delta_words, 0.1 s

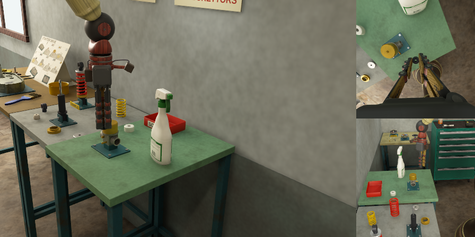R -208 393 968, 0 100 1, 24 1 -97, 19. Camera 539, 2 36 93, 100 -5 0

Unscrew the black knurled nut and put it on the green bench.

R down 31 near 36 cw 5 close 9
